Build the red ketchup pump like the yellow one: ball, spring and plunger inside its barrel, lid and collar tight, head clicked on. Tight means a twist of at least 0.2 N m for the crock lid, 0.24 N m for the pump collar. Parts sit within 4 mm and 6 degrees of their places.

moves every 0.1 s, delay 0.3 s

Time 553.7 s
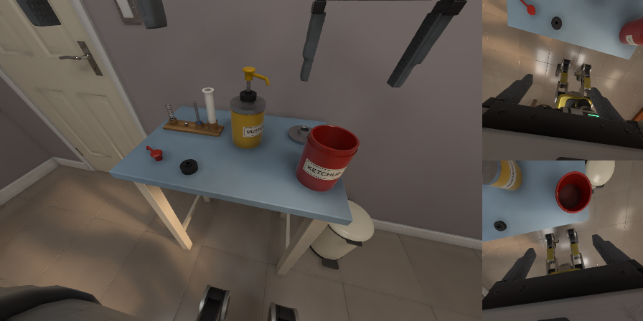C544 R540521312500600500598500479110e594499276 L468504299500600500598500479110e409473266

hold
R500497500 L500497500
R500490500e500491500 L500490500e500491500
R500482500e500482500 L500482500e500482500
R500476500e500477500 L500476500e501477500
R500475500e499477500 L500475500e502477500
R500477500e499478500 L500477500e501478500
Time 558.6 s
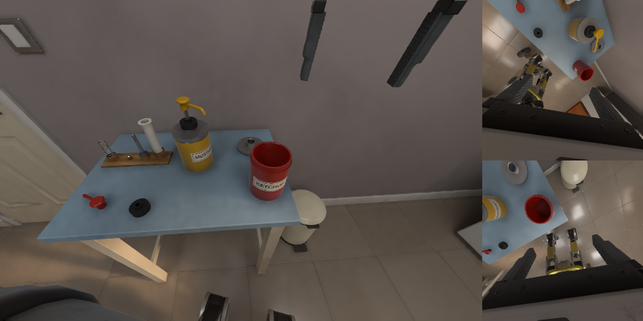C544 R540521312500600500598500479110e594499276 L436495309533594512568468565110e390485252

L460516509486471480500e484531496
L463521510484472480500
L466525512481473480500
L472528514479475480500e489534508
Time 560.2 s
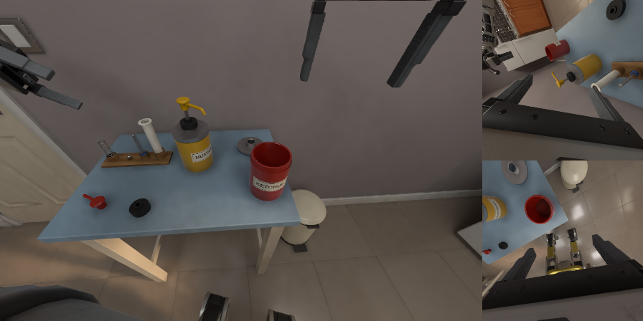C544 R540521312500600500598500479110e594499276 L411536339586551500456576547110e379533271

L525506519473489512500e519485526
L521504517474487514500e518481522
L516500516477485516500e518480520
L513497514479484517500e518479517
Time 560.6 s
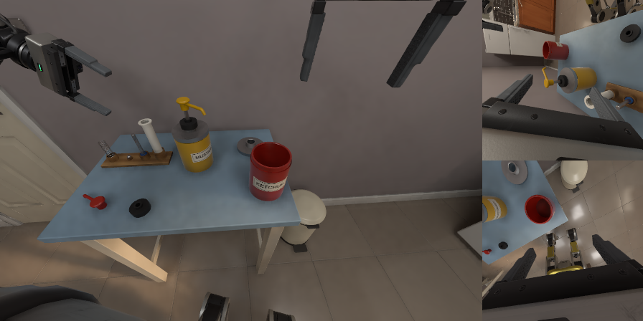C544 R540521312500600500598500479110e594499276 L421540348583555489446583512110e386531285

L509494513481483518500e519476515
L505491512484482519500e518474511
L502487510486480519500e516474507
L499485509488479518500e516474505
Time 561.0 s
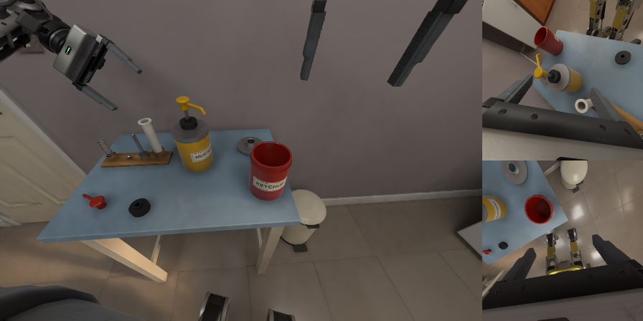C544 R540521312500600500598500479110e593499276 L430540355570570483429562466110e394522294

L495482508491479517500e515475503
L493480507493479517500e515474501
L491479505495479516500e514475499
L486481505496477516500e512478497
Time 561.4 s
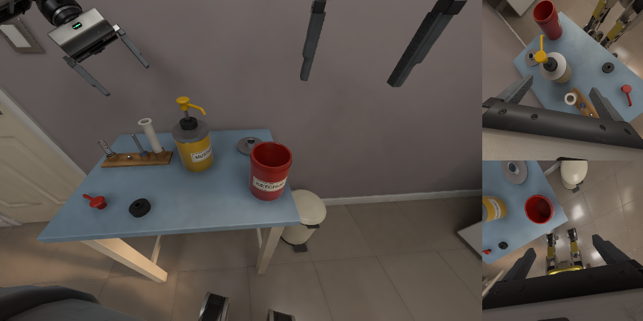C544 R540521312500600500598500479110e593499276 L430535360553584486431533435110e402511298

L475488507496474516500e509485497
L464499507497472516500e503491498
L458508507497472515500
L457511505497473514500
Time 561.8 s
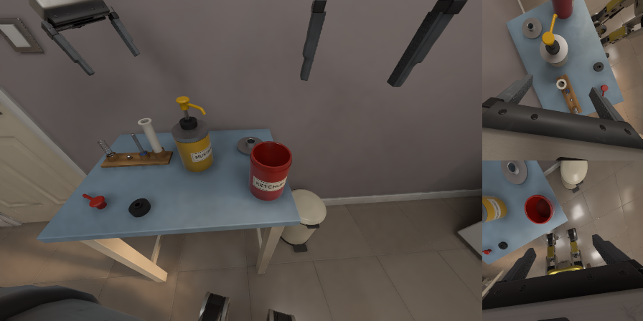C544 R540521312500600500598500479110e593499276 L424526362535594494452512413110e408500298

L460510503498476513500
L465509500498480512500
L471506499499485509500
L478504499499488507500
